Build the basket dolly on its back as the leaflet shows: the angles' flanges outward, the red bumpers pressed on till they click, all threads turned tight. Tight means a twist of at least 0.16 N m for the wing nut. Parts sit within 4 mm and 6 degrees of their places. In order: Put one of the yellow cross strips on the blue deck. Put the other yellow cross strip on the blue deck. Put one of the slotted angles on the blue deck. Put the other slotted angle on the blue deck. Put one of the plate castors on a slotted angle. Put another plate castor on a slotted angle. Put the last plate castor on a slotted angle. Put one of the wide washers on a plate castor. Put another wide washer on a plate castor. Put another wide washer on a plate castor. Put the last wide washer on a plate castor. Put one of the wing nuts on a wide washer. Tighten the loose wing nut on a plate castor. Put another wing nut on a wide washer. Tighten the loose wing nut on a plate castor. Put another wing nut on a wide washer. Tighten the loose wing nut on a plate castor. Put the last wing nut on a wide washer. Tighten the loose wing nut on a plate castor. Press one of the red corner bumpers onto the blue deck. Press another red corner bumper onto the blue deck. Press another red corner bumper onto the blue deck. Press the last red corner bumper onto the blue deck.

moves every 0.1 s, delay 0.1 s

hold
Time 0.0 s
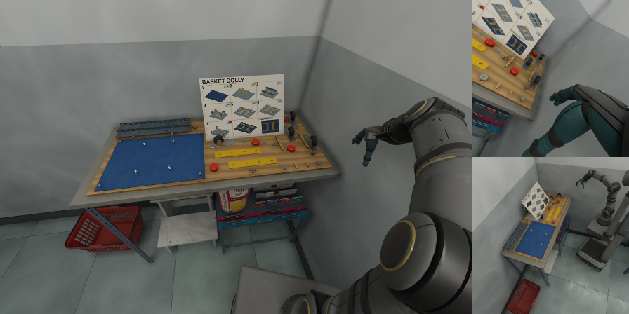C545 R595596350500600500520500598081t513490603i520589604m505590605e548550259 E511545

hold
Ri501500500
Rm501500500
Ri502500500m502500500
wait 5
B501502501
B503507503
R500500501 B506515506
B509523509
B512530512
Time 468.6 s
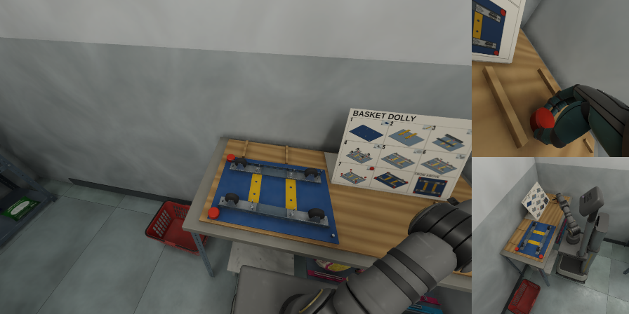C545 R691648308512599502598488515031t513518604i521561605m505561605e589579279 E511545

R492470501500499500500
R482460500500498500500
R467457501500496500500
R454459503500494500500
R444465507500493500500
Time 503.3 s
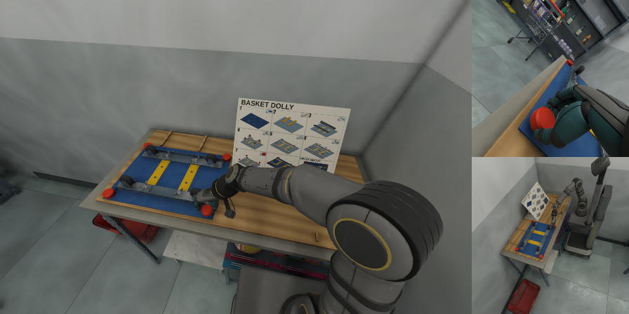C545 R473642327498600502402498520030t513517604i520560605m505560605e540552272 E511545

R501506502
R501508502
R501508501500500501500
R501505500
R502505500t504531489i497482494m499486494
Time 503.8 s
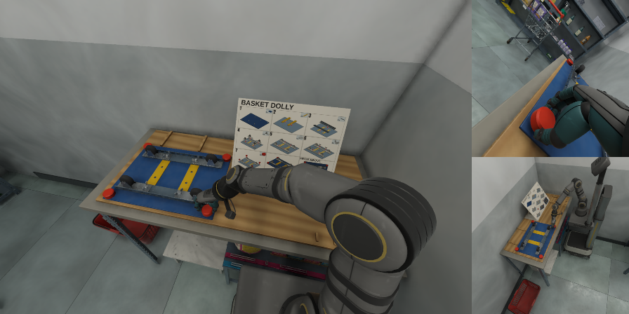C545 R473644327496600502402496520030t512517604i520560605m505559605e540553274 E511545

Rt504534487i497480494m499484494
R501505500t505537485i497478493m500482493
Rm500482493
hold
hold
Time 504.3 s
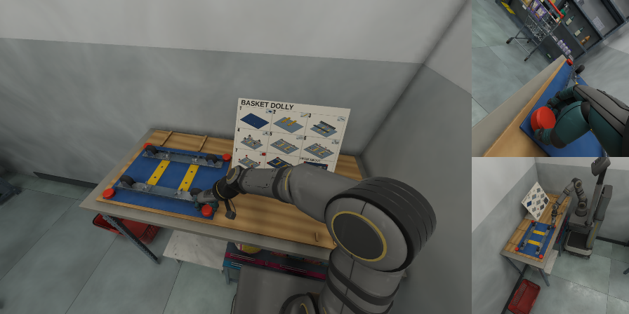C545 R473645328496600502402496520029t512518604i520560605m505559605e540553274 E511545

R501502500
R501498500
R501495500
R501492500
Rt504532489i497482494m500486495
R501496500t503527491i498484495m501488495
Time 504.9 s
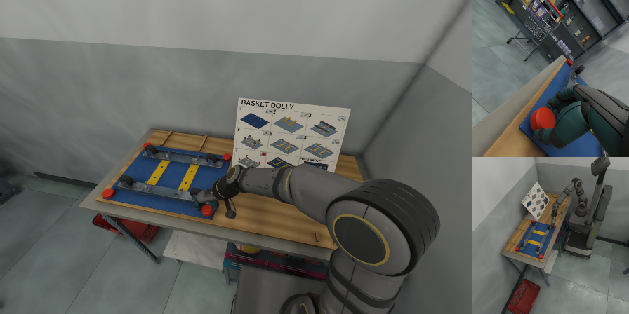C545 R473643327496600502402496520029t512517604i520559605m504559605e540553272 E511545

hold
R501499501
hold
hold
R501503499499500500500
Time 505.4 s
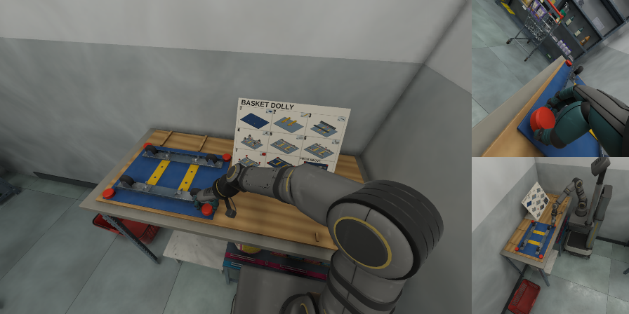C545 R473642327496600502402496520030t512517604i521559605m506559605e540553272 E511545

R501506499
R501508499
R501508500
R501506500
R501506500t504529491i497483495m499487496
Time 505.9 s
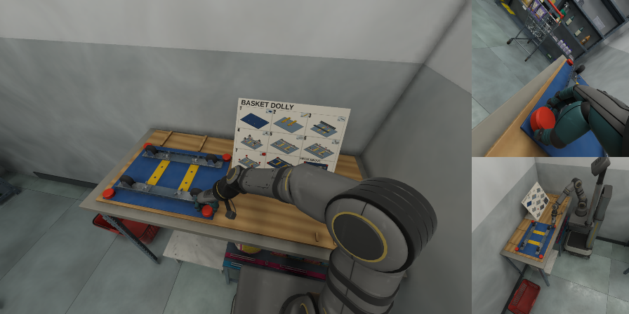C545 R473645327496600501402496520030t512517604i521559605m506559605e540553274 E511545

Rt505533488i497481494m499485495
Rt505536486i496479493m499483494
Rt506538484i496478492m499482493
hold
hold
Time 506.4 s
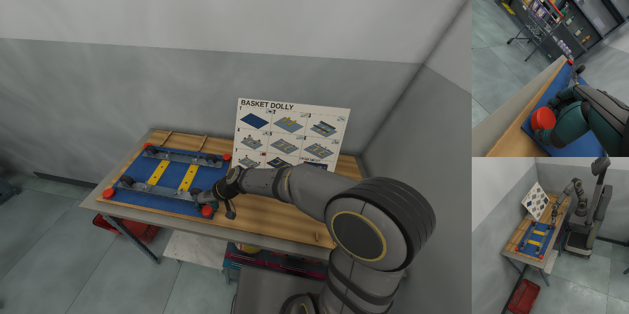C545 R473645327496600501402496520029t512517604i519560605m504559605e540553274 E511545

R501502500
R501498500
R501495500
R501492500
Rt502532489i499481494m501487495
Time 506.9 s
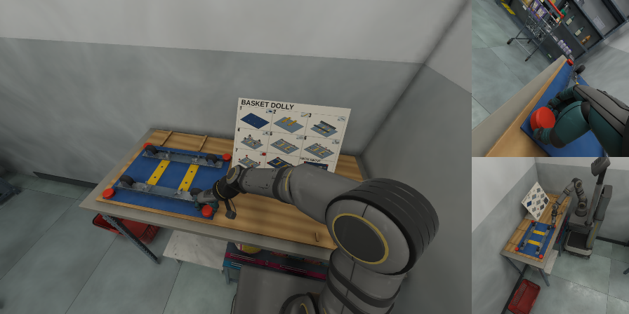C545 R473644327497600501402496520029t514517604i519560605m504558605e541553273 E511545

Rt501527491i499484495m502489496
hold
hold
R501502502
R502506503
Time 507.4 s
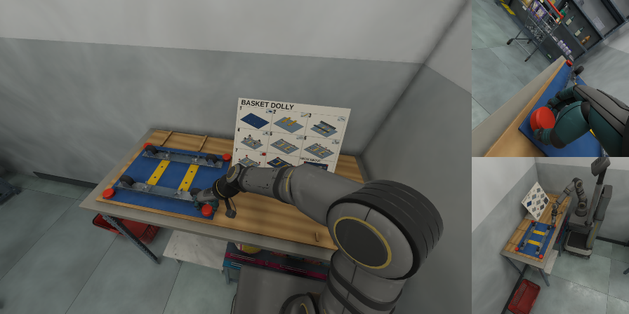C545 R473642327496600501402496520030t513517604i520560605m506559605e540553272 E511545

R502508503
R501507502
R501505501
R501505500t502531490i498482495m499486495
Rt503534487i498480494m499484494
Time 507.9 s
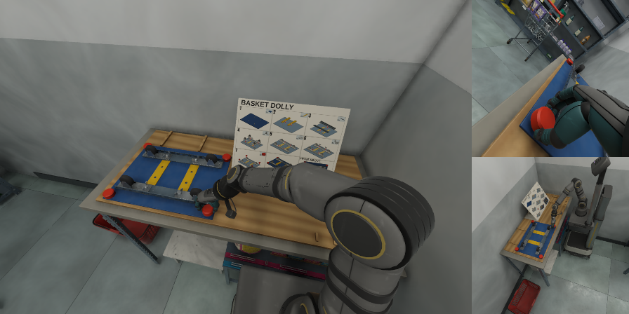C545 R474645328496600501402496521030t513517604i520560605m506559605e541553275 E511545

Rt503538485i497478493m499483493
hold
Rt505537485
hold
hold
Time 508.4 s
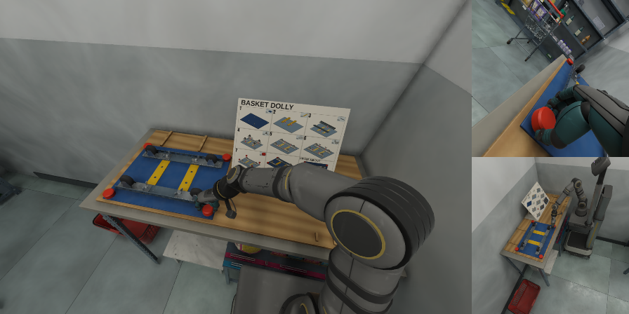C545 R474645328496600501402496521029t511517604i520559605m504559605e541553275 E511545

R501501501
R501497501
R501494501
R501492501
Rt504531489i498482494m501486494
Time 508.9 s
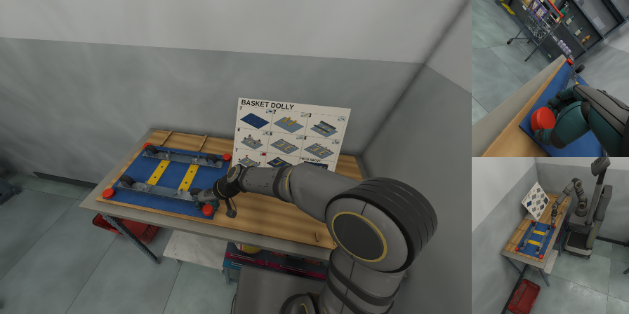C545 R474644328496600501402496520029t512517604i520560605m504559605e541553274 E511545

R501496500t503527492i498484495m501488495
hold
hold
hold
R499501500501500500500
R498502499503500500500
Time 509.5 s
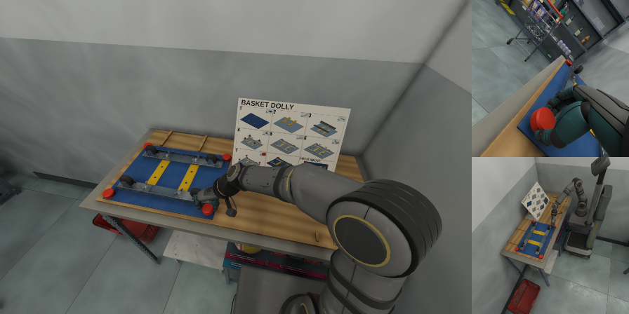C545 R474642328496600501402496520030t512516604i520559605m505559605e540553272 E511545

R498504498503500500500
R499505498503500500500
R499507499
R500507500t504528491
R500505500
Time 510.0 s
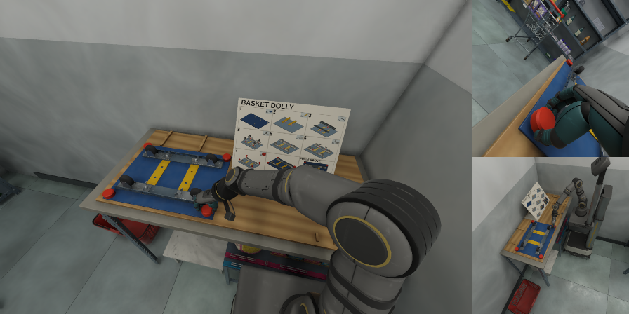C545 R473644327497600505402496520030t512516604i520559605m505559605e540553273 E511545

R501506500t505532489i498483495m499487495
Rt506535487i498481494m499485495
Rt506539484i497479493m499483493
Rt506538484
hold
hold
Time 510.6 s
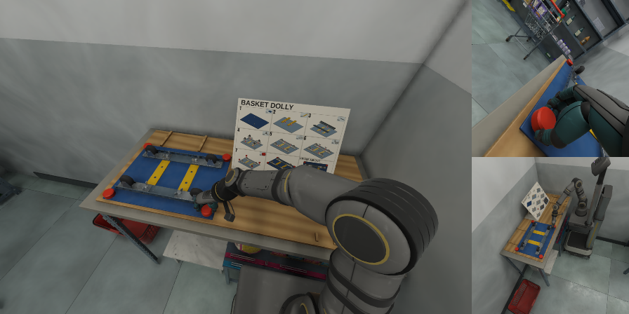C545 R473645327497600505402496520029t511517604i520559605m504558604e540553273 E511545

R500495501
R500486501
R500477501
R501474500t505532489i499481494m501487495
R501481500t504527491i499484495m501489496
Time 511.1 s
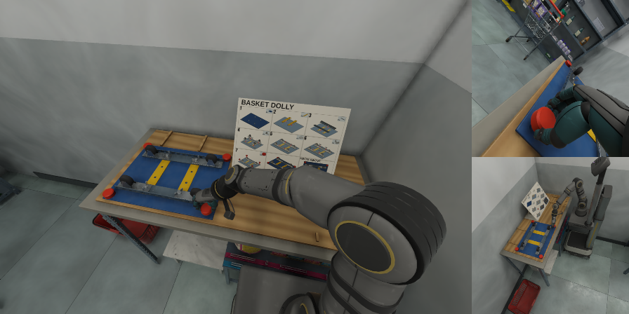C545 R473641327497600505402496520029t512517604i519560605m504558605e540552270 E511545

hold
Rt503528491
R501499500
hold
R502501500
R503506500
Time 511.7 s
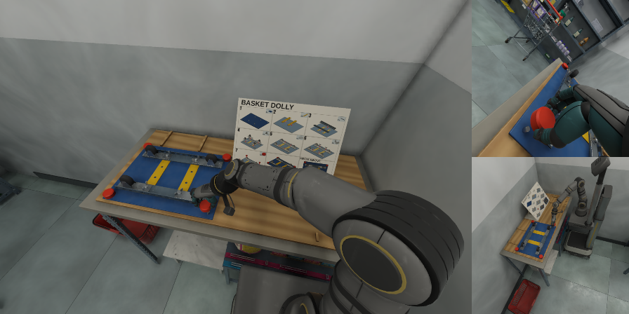C545 R473636327497600505402496520030t513517604i520560605m504559605e540551267 E511545

R504512501499500501500
R504515501
R504515500499500501500
R503512500499500501500
R502509500
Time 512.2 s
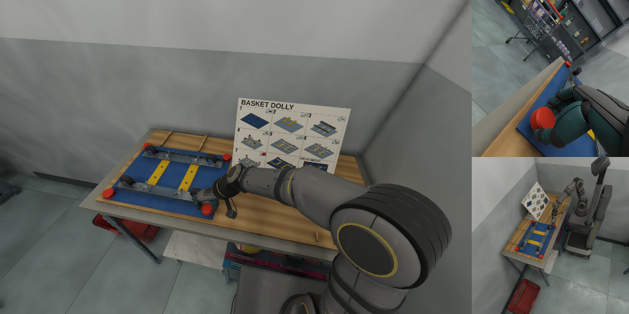C545 R474642327496600504402495520030t513517604i520560605m504559605e540552270 E511545

R501506500
Rt502528491
R501500500
hold
hold
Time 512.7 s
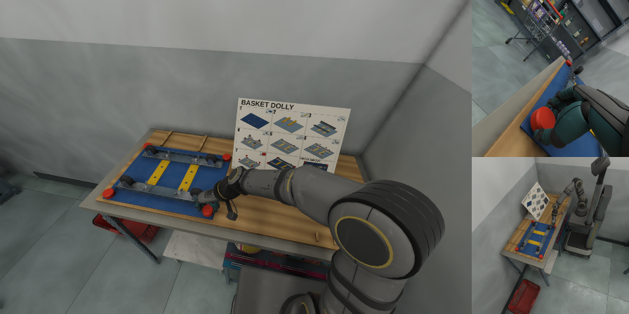C545 R474644327495600503402495520030t512517604i520560605m504559605e541553272 E511545

R501501501
hold
R501502501
R501502501
R501503500
R501503500
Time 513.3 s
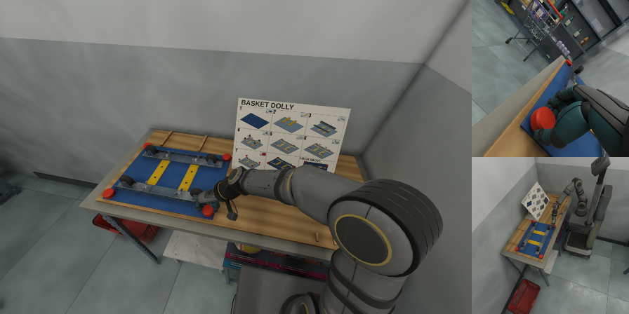C545 R474644327495600503402495520030t512517604i520560605m504559605e541553273 E511545

R501504500
R501504501
hold
hold
hold
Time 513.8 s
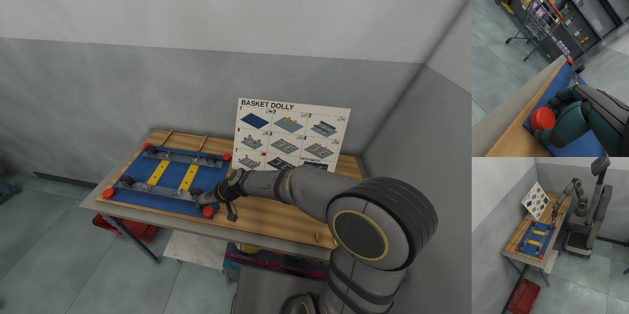C545 R474646327495600503402495520030t512517604i520560605m504559605e541553274 E511545

R501505500t503532489i497481494m501487495
R501510500t504538484i497478492m500483493
R501514500t504539483i497477492
R501515500t505541481i497476491m499482492
R501517501t507545476i496475491m499478490
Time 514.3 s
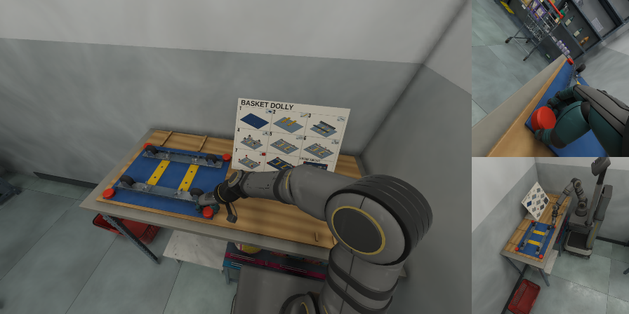C545 R474648328495600504402494521029t511518604i521559605m505559604e541554276 E511545

R501518501t509549471i496472489m500476488
R501518502t510550469i496471488m501476488
R502517504t511550469
R499501503500500500500
hold
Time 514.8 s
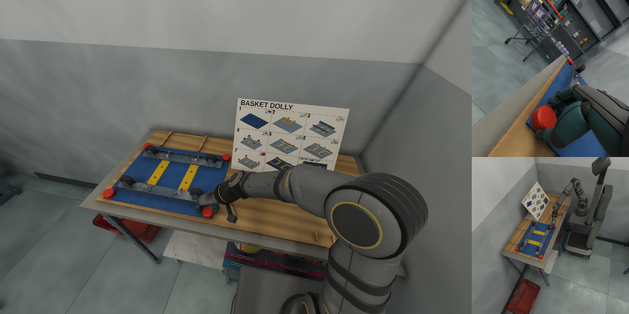C545 R473648328493600504402493520028t511518604i521559605m505558604e541555278 E511545

hold
hold
hold
hold
R500501500
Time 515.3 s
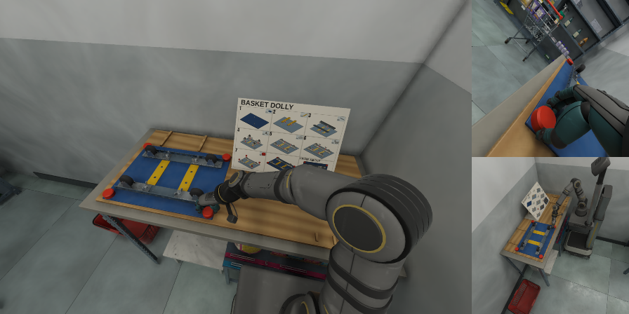C545 R473648327494600504402493520028t510518604i521559605m506558605e542554276 E511545

R500500500
R501499500
hold
R501497499499500499500
R501495499499500498500
hold
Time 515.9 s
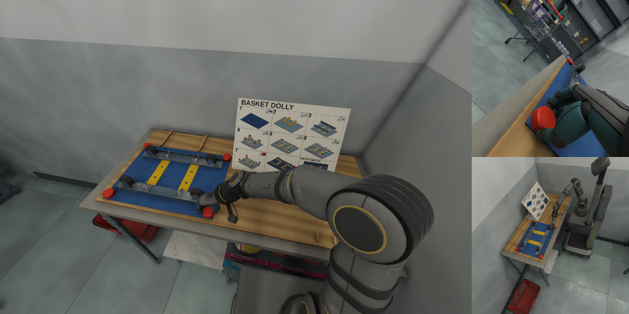C545 R474648327494600504402493520028t509518604i521559605m506559605e542554276 E511545

Rt511549469m498474486
hold
hold
hold
R501498500t507535486i497482494m501484493
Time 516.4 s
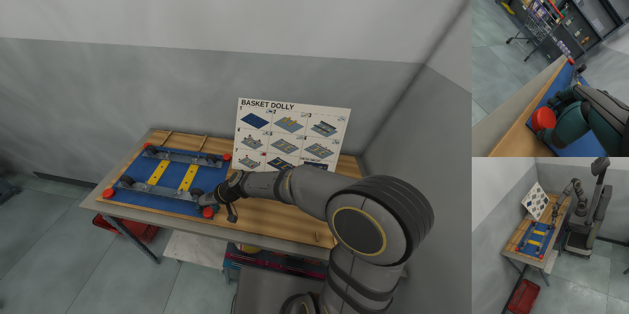C545 R474648327495600503402495520027t509518604i521559605m503558605e542554275 E511545

R501499500t501507499i500497499m501497499
Rt500499500i500501500m500501500
Rt500499500i500502500m500502500
Rt500499499i500502500m500502500
R501498500t500499499i500502500m500502500
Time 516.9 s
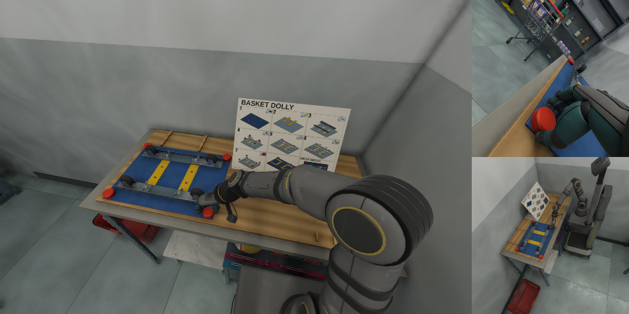C545 R474648327495600503402495520033t509515604i521561605m503560605e541554275 E511545

R501487500t501493499i499507500m500507500
R502474499499500499500t503490500i499512500m501512500
R505462493499500498500t503490501i499512500m501512500
R508455488498500497500t502495501i499506500m502507500
R510447486498500497500t501499501i500501500m501502500
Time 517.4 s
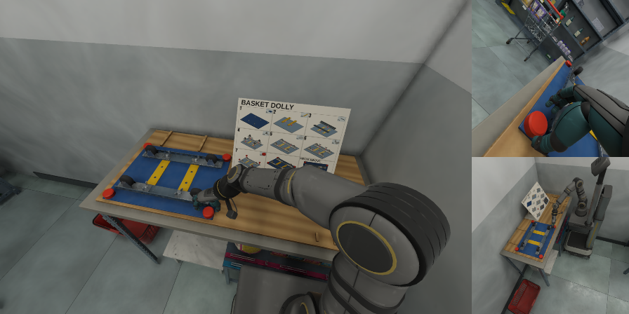C545 R474640326496600502402496520053t511506604i520572605m504571605e540552269 E511545

R510444488498500498500t501501500i500499500
R508454492498500498500t501501500
R506469495
R504485498
hold
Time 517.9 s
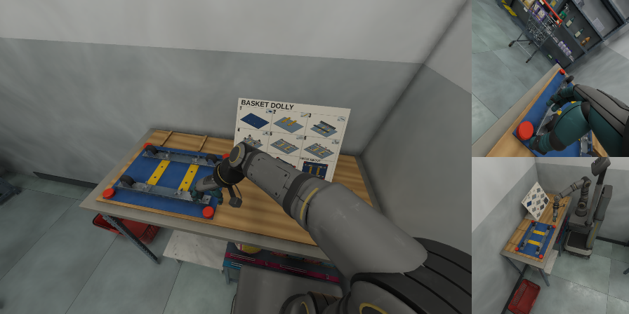C545 R478619321500600500402500520056t513505604i520574605m505573605e538549252 E511545

hold
hold
hold
hold
hold
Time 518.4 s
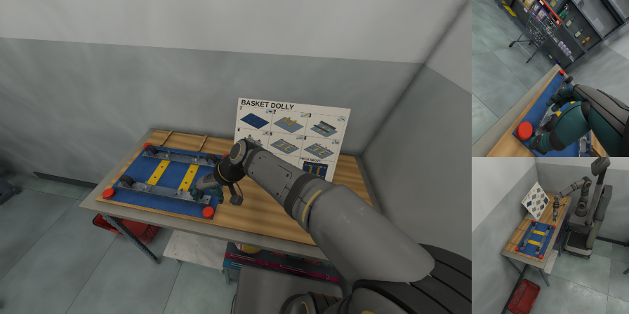C545 R478618321500600500402500520056t513505604i520574605m505573605e538549251 E511545

hold
hold
hold
hold
hold
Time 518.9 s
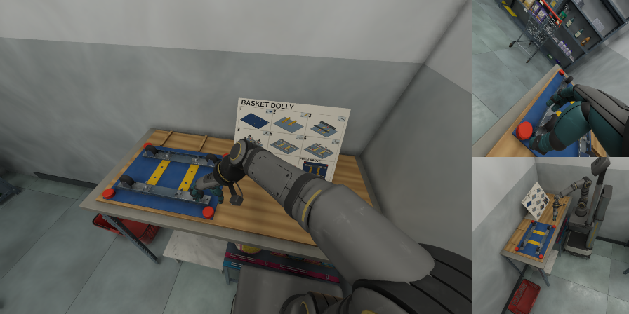C545 R478618321500600500402500520056t513505604i520574605m505573605e538549251 E511545

done
